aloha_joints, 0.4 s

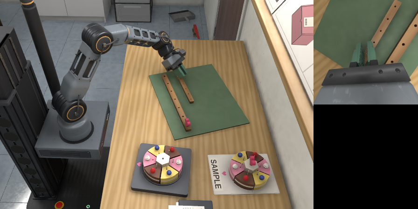R joints -40 28 92 -53 58 -77, 543 241 55, 58 -39 -71, -56 -83 0, 12. Torso joints 283. Base. Camera 467 -886 1002, -3 70 -72, 100 4 0
[-0.700, 0.488, 1.610, -0.919, 1.018, -1.349, 0.13, 0.283, 0.000, 0.000, 0.000]

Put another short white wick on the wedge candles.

[-0.703, 0.492, 1.606, -0.924, 1.025, -1.349, 0.00, 0.283, 0.000, 0.000, 0.000]
